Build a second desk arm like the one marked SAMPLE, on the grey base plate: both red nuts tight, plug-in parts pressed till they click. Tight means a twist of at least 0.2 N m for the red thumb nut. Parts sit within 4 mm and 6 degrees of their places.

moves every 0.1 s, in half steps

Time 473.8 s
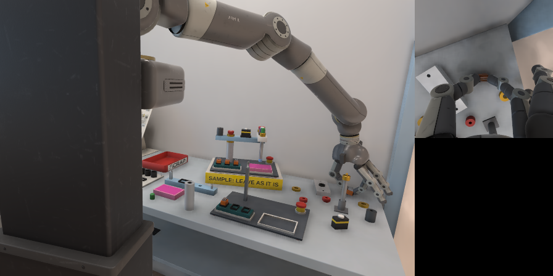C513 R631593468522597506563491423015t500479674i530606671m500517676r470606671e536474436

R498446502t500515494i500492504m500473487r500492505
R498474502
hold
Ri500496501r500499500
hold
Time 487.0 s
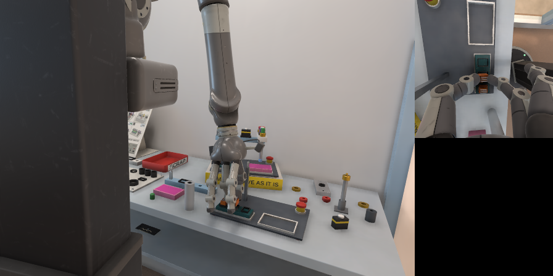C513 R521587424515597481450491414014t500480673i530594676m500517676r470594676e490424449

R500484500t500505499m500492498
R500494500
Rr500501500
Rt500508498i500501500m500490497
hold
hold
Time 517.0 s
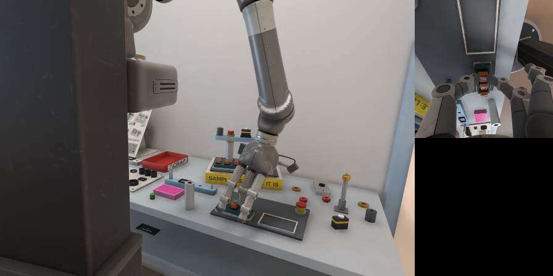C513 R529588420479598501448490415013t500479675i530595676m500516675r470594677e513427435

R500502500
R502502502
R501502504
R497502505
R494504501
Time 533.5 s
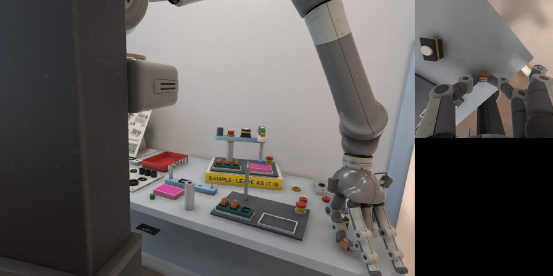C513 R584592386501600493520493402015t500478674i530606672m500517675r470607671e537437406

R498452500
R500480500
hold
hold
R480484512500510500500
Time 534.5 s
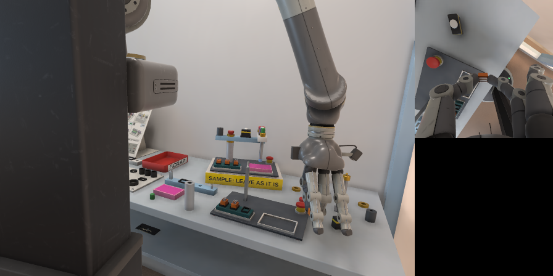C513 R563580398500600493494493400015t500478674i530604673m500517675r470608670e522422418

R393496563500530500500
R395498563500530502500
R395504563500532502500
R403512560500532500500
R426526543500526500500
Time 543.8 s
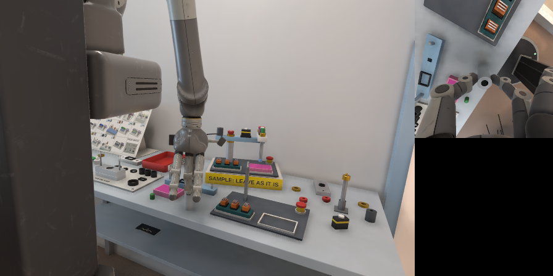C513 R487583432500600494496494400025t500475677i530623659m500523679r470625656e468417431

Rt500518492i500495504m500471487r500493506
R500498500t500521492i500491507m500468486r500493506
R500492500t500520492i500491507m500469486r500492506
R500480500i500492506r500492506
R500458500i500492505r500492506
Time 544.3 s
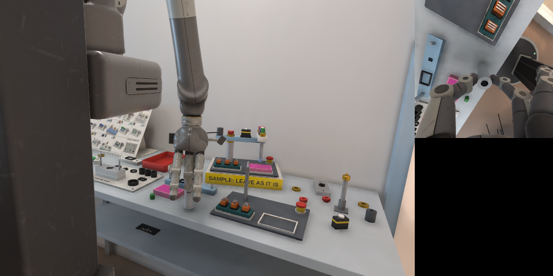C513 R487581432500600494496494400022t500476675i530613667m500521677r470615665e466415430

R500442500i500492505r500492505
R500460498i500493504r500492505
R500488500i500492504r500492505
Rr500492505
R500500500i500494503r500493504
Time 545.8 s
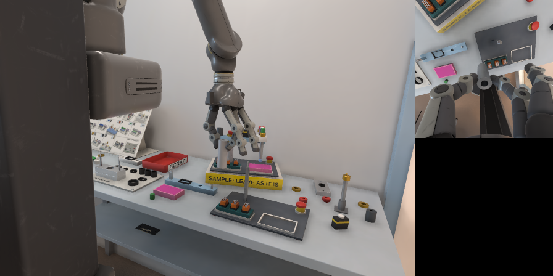C513 R513549439505600496576493435021t500476675i530595676m500521677r470596676e463398414

R575450523500432500500
R571462520500432500500
R562476516498436500500
R541502513500452500500
R519524507500470500500
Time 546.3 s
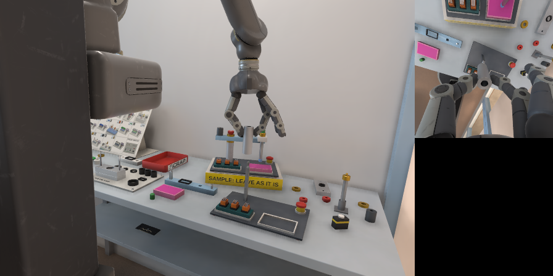C513 R531541445507600499599493490021t500476675i530595676m500521677r470596676e475397408

R506526501500486498500
R500516500
R498506500
R500502500
hold
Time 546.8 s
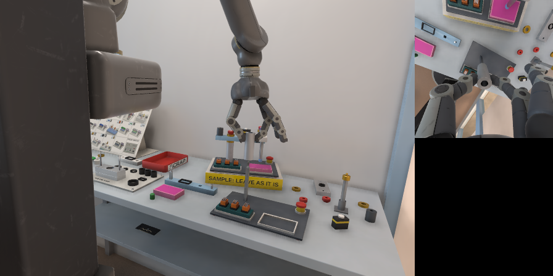C513 R532545445508600499600492496021t500476675i530595676m500521677r470596676e477399410

hold
hold
R498502500
R500506500502500500500
R500510500
R500510498
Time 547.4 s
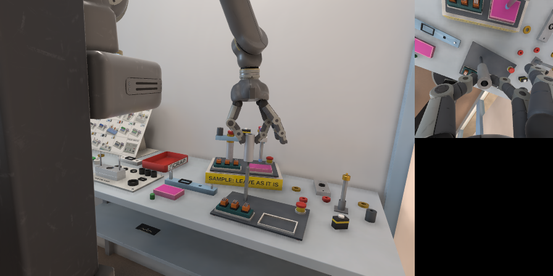C513 R532547445508600500600492496021t500476675i530595676m500521677r470596676e478399410

R500510498
R500510500
R500510500
R500508500
R500510500
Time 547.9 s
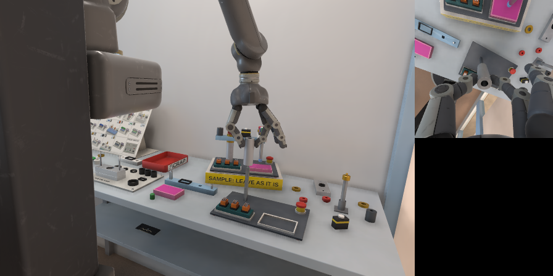C513 R532550445508600500600492496021t500476675i530595676m500521677r470596676e479401412

R500510500
R500510500
R500510500
R500508500
R500506500
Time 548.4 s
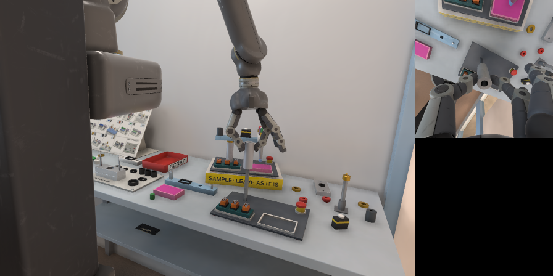C513 R532553445508600500600492496021t500476675i530595676m500521677r470596676e480403413

R500504500
hold
hold
R500530498
R500564500
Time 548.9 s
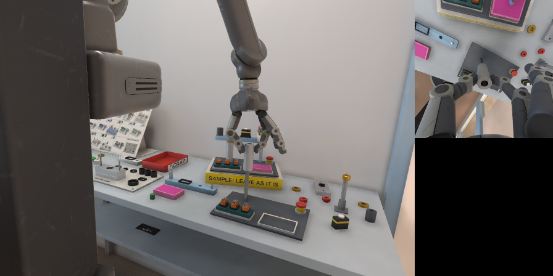C513 R532556445508600500600492496021t500476675i530595676m500521677r470596676e482405415

R500586502
R500590500
R498578498
R498558500502500500500
R500536500
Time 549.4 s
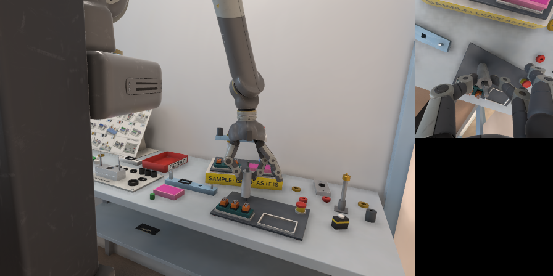C513 R532578445507600499600492496021t500477675i530595676m500521677r470596676e491420423

R498518498
R500508500
R500504500t500515495m500476491r500499500
Rt500505498m500492497
R500498500t500499500m500501500r500501500
Rt500498500m500502500r500501500
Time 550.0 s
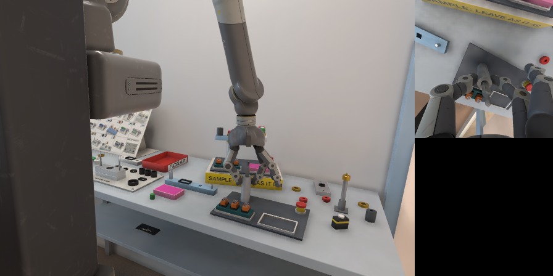C513 R532581445508600500600492496024t500476675i530595676m500523678r470595676e493422423

R500496500t500497500m500503500
R500488500t500496500m500503500
R500480500t500492500i500514493m500507500r500514492
R500472500i500517491r500517490
R500470498i500517490r500516490
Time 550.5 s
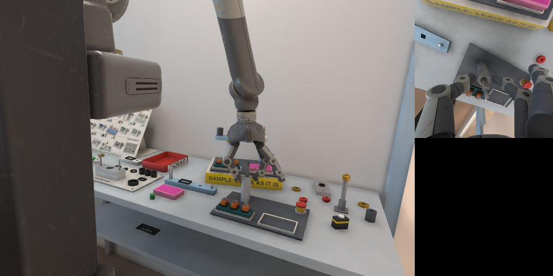C513 R532578445508600500600492496035t500470676i530601673m500528678r470602673e491418422

R500480498i500516489r500515490
Ri500514490r500513490
Ri500510492
Rr500505496
Ri500502498
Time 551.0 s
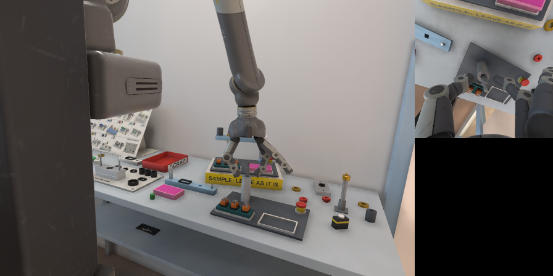C513 R532574445508600500600492496042t500466676i530621660m500531678r470623658e490416421

Rt500491504i500504496m500509503r500501499
Rt500473506m500528505
Rt500454504i500505496m500544503
Rt500450497m500544498r500504496
Rt500467496i500503497m500534495r500505496
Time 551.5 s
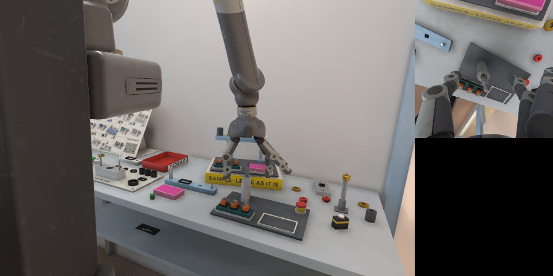C513 R532574445508600500600492496121t500428682i530624658m500572683r470621661e490416421

Rt500481495
Rt500491497
Rt500494498r500501499
R500494500t500501498m500497499
R500466500t500510499m500489500
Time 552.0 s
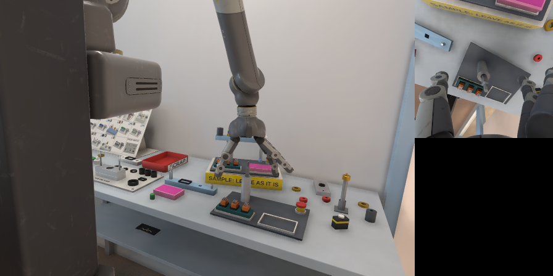C513 R532574445508600500600492496152t500409677i530625657m500589678r470625657e490416421

R500434500m500489499e479454471
R500402500t500510499m500489499
R504380501500498500500t500508499m500489499
R509374506498490500500t500508500m500488500
R518378509496482503500t500507500m500487500
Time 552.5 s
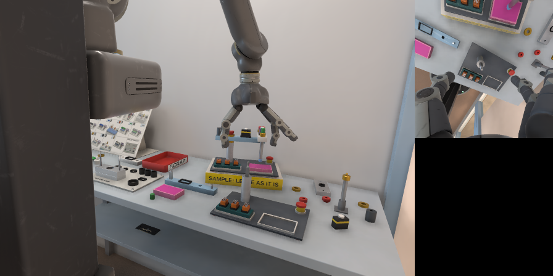C513 R532550445508600501600492498125t500423676i530625657m500572678r470625657e479399409

R541396523496466503500t500507500m500487501
R568424539496452503500t500507499m500487500
R586484550496448503500t500508499m500488500
R593544555498446502500t500508500m500488500
R591578553498448502500t500509500m500488494
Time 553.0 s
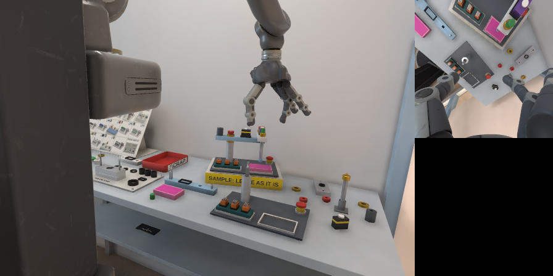C513 R548532455506600501593494537096t500433676i530625656m500553678r470625657e489402407

R586588548500454502500t500510500m500488489
R579594545500456500500t500510500m500487483
R575596544502458500500t500510500m500490487
R570600542502460500500t500510499m500496493
R568600539502460500500t500512493m500497498
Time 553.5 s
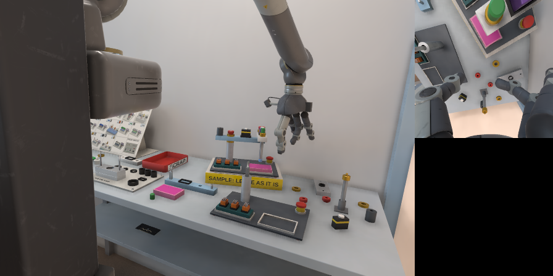C513 R570557468503600501568497573064t500446676i530625656m500533661r470625657e511432416

R557600535502462500500t500512488
R548598528502464500500t500512484
R536592522502470500500t500510490i500499501m500498499
R522582512502480500500t500506500i500496504m500491497r500497503
R509562506504488499500t500498501i500500501m500501500r500499500
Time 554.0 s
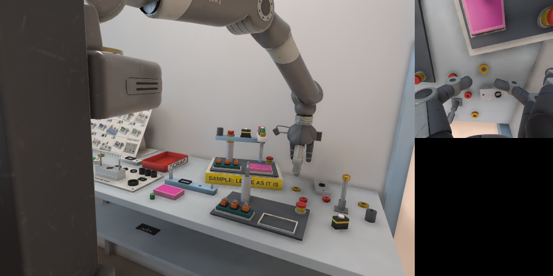C513 R584585476500600501540499592041t500465661i530624657m500529659r470625657e520466418

R502538502t500499497m500502501
R500518502502500498500t500501496r500501499
R500508500t500500499m500499500
Rt500503501i500498502m500492497r500501499
Rt500499500i500501499m500499499r500503497
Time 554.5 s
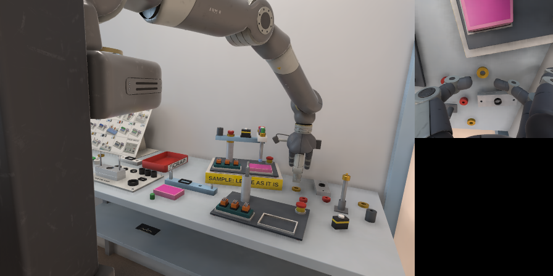C513 R584590476501600502538498593040t500465659i530623658m500529659r470621660e521470418

Rt500503498i500499501m500496499r500501499
Rt500501499i500502498m500505502r500505496
hold
hold
R502504502i500503497
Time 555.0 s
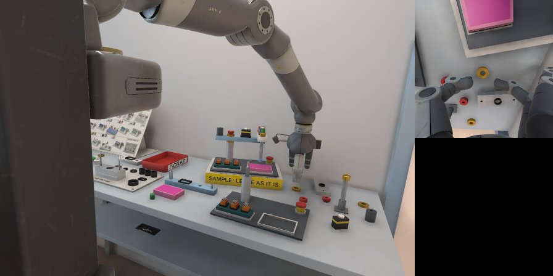C513 R584590476501600502538497593041t500466658i530622659m500530660r470624658e521470418

R504508501m500501500
R502510500
R500508500
R500506500
R500506500
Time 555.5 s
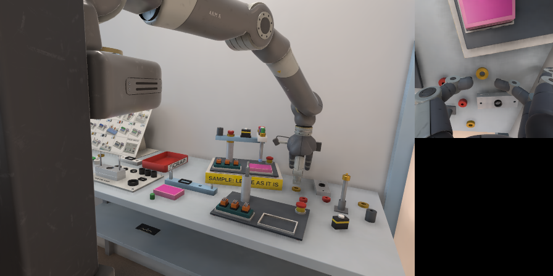C513 R585592477501600502538497593041t500467658i530622659m500531660r470625657e521473418

R500506500
R500506500
R500508500
R500514500
R500526500
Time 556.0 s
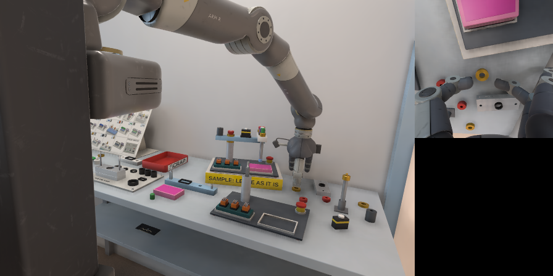C513 R585595477501600502538497593041t500467658i530622659m500531660r470625657e521476418

R500534500t500501500i500502498m500499500
R500528500t500503499i500501499m500496499r500498502
R500516500t500504500i500503498m500497500r500500499
R500508500t500512500m500489500
Rt500511500m500489500r500501499
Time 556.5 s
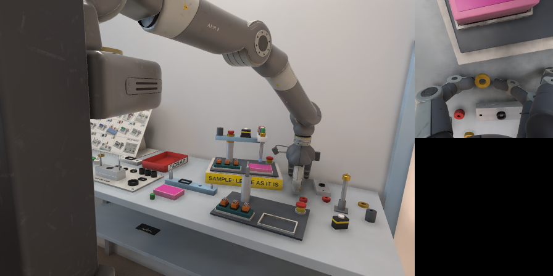C513 R585601476501600502538498593036t500469658i530622659m500528660r470623659e520483418

R500502500t500510500m500488500
Rt500497499m500499499r500504497
Rt500498498i500496504m500497497r500500499
Ri500493506r500497502
Rt500503498i500493506m500494498r500494505
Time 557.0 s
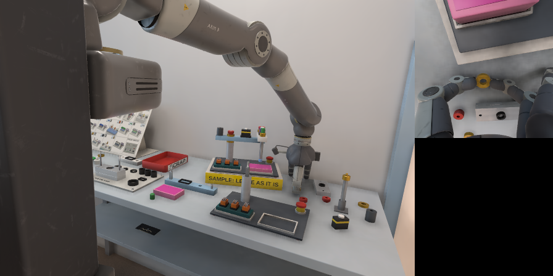C513 R585601477501600502538497593024t500474657i530622660m500521659r470621660e520483418

Rt500504499m500495499r500494505
R498498500i500496503r500494505
Ri500496503m500496499r500495504
R500498500r500496503
R500496500i500497502
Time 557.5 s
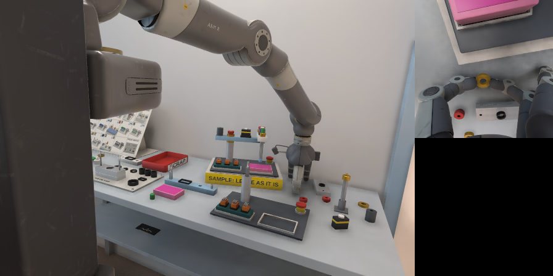C513 R585601477501600502538497593023t500475657i530615665m500521659r470614665e520483418

R500490500
R500480500
R500458500t500504499i500497502m500494498r500498501
R500442500i500496503r500497502
R500458500t500505498i500495503m500493497r500496502
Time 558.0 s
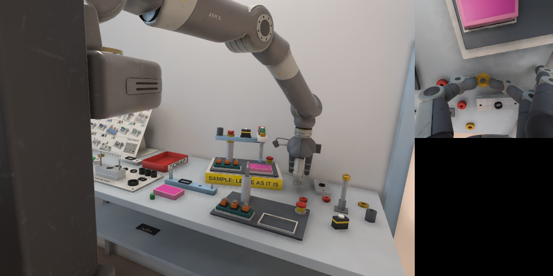C513 R585592477501600503538497593022t500475658i530611668m500520660r470611668e521473418

R500486500t500506498i500495503m500491497r500495503
R500500500i500496502m500490496r500494503
Rt500507497i500494503r500494504
R498494500t500508496i500494503m500488494r500493504
R500470500i500493504r500493504
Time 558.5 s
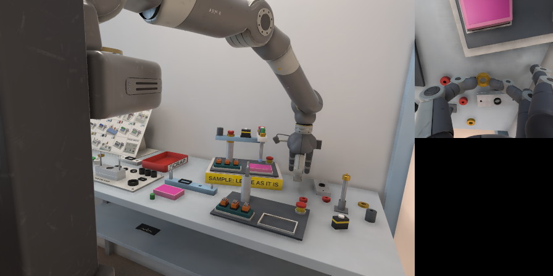C513 R585590477501600502538497593021t500475658i530603672m500520660r470603672e521471418

R500442500i500494503m500487494
R498410498i500495503r500495502
R493392495
R489384494
R482386491i500498501r500499501
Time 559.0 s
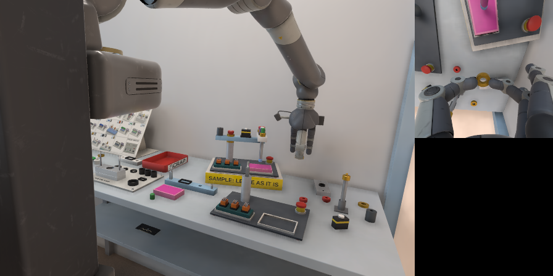C513 R584569476501600503538497593021t500475658i530597676m500520661r470596676e518448416

R471390483
R457398475
R439412464
R423430455
R410450449
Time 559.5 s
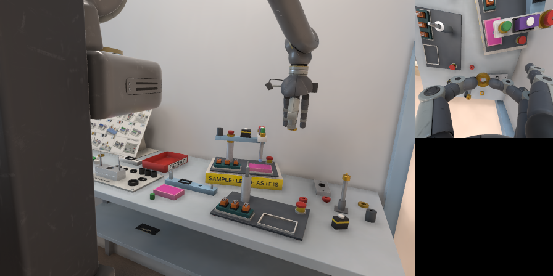C513 R572541469502600503538496593021t500475658i530595676m500520661r470595676e507418408

R403470444
R400488442
R400504442
R405526444
R414546448
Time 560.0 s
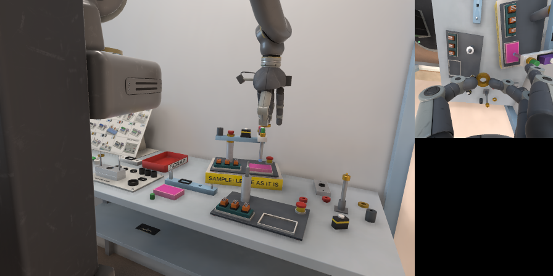C513 R545537453502600503538496593021t500475658i530595676m500520661r470595676e493399399

R434572461
R457592473
R479586487498500500500
R493566495498500500500
R498540498
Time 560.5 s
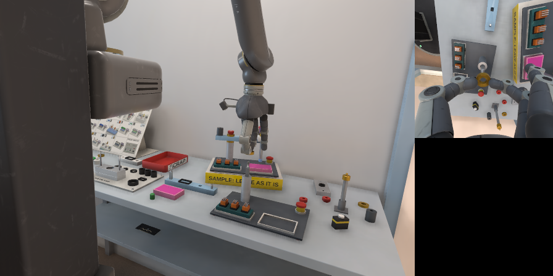C513 R532559445501600502538498593021t500475658i530595676m500520661r470595676e497406406

R500520500
R500508500
hold
hold
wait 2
R500502500
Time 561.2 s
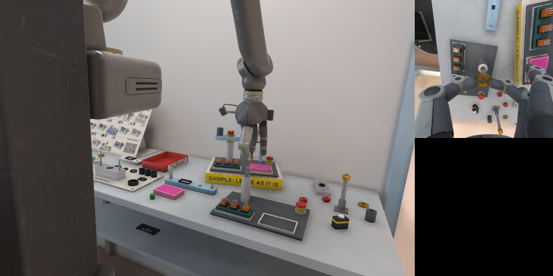C513 R532562445501600502538498593021t500475658i530595676m500520661r470595676e498408407

R500506500502500500500
R500510500
R500510498
R500510500
R500510500
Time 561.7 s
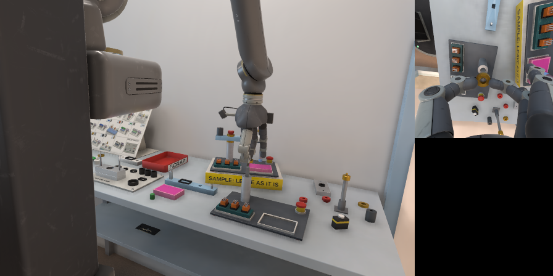C513 R532565445501600503538497593021t500475658i530595676m500520661r470595676e499410407

R500510500
R500510500
R500512500
R500512500
R500510498
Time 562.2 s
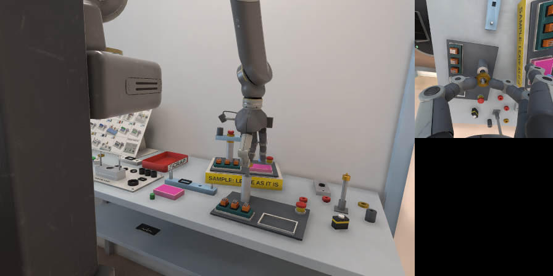C513 R532568445501600503538497593021t500475658i530595676m500520661r470595676e500412409

R500510498
R500510500
R500510500
R500510500
R500510500
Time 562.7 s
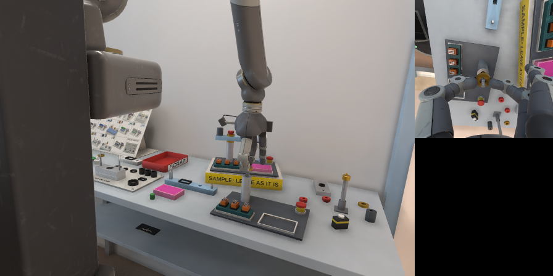C513 R532571445501600503538497593021t500475658i530595676m500520661r470595676e501414410

R500510500
R500512500
R500512500
R500510500t500508497m500487493r500499500
R500510500
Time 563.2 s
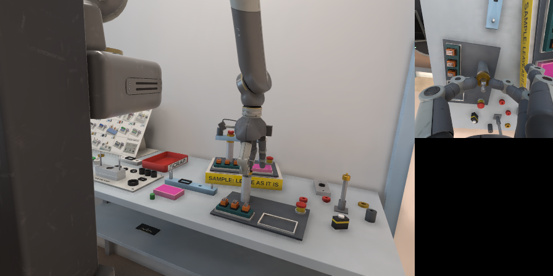C513 R532574445501600502538497593021t500475658i530595676m500520661r470595677e503416411

R500510500
R500510500
R500510500
R500508500
R498506500
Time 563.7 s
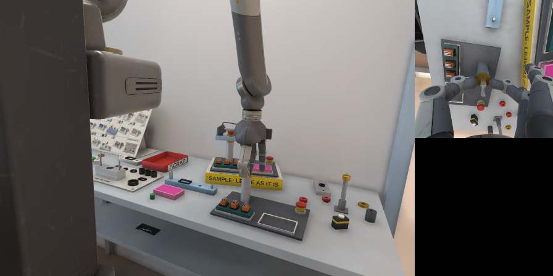C513 R532577445501600503538497593021t500475659i530595676m500520661r470594677e504418412

hold
R500500500
hold
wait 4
Rt500504498m500492496
R500498500t500501500m500499500
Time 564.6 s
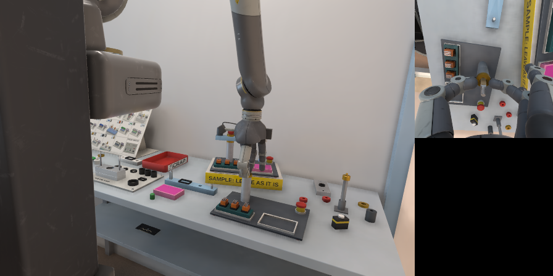C513 R532577445501600502538497593021t500475659i530595676m500520661r470594677e503418412

Rt500499500m500501500
R500496500t500497500m500503500
R500488500t500495500m500505500
R500480500t500490500i500512494m500511500r500513494
R498474500t500492500i500517491r500517491
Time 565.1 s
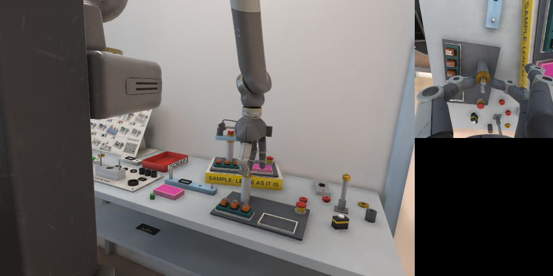C513 R532574445501600503538497593031t500471659i530597676m500525661r470597676e503416411

R500474500i500522486r500521487
R500484500t500498499i500517487r500518487
Ri500510492m500501499r500514490
R500498500i500508494r500509493
Ri500505496
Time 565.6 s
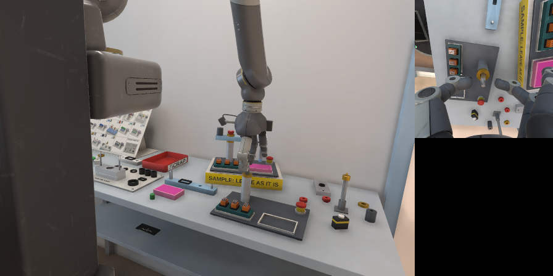C513 R532570445501600503538497593042t500466658i530621660m500532660r470623658e501413410

hold
Rr500501499
Rt500498503i500499501m500502503r500499501
Rt500490511i500491507m500515512r500492506
Rt500465520i500480514m500536519r500484512
Rt500454517i500476516m500544515r500474516
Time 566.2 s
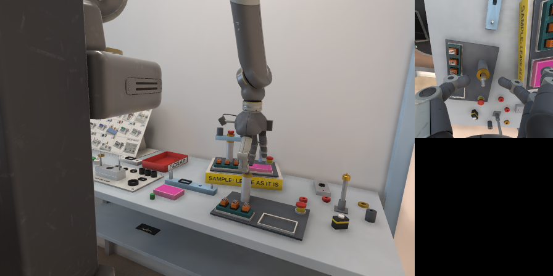C513 R532570445501600503538497593070t500455669i530616664m500548672r470616664e501413410

Rt500454508i500475514m500538507r500476514
Rr500482509
Rt500485497m500509499
Rm500506499
Rm500505499
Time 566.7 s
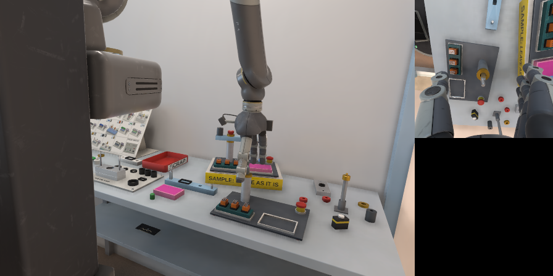C513 R532570445501600503538497593152t500409677i530591678m500587679r470591678e501413410

R500486500t500507499i500491500m500493499r500491500
R498458500t500511499i500487500m500489499r500487500
R472452505500502500500t500510500i500489500m500489500r500489500
R431474512500506500500t500509499i500489499m500490499r500489499
R402502517500506500500t500508500i500489500m500488500r500489500
